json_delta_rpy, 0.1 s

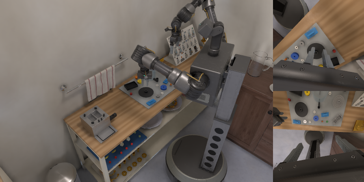R 375 -197 1177, 0 0 -100, 0 -100 0, 110. L 516 31 934, 0 0 -100, 93 37 0, 26. Base. Camera -146 1249 2094, 39 -64 -66, -87 -49 -4

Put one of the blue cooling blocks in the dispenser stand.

{"right": {"position": {"x": -0.5, "y": -0.5, "z": -0.3}}, "left": {"position": {"x": 0.3, "y": -0.3, "z": 0.1}}, "base": {"forward": 0.4, "left": 0.0, "turn_left": -1.2}}
